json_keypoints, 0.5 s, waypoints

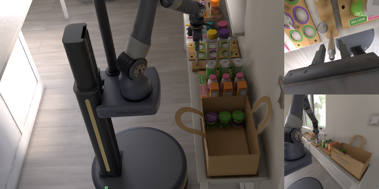R 377 258 158, 0 -1 -100, 0 -100 1, 37. Base. Camera 257 -1338 1468, -9 69 -72, 99 2 -11
{"arm": {"points": [377.3, 259.0, 278.1, 377.4, 286.7, 157.9, 377.2, 229.4, 158.4]}, "base": [0.0, 0.0, 0.000]}

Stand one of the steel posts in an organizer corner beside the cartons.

{"arm": {"points": [377.1, 259.3, 278.9, 377.2, 272.9, 158.8, 377.1, 243.7, 159.0]}}
